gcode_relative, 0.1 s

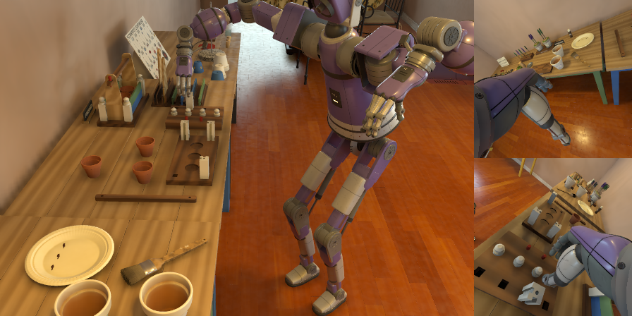R 378 -497 936, 0 -1 -100, 57 82 -1, 44, tips 15 18 125, 21 76 126, 4 77 125, -12 77 122. L 342 442 1192, 0 0 -100, -100 0 0, 96, tips 15 12 123, 21 -106 124, 4 -106 125, -13 -107 122. Base. Camera 1138 1028 1663, -47 -71 -53, -84 54 1

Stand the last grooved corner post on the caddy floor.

T1 G91 G1 X-8.2 Y-10.8 Z-1.1 A0.0 B0.0 C0.0 S44.1
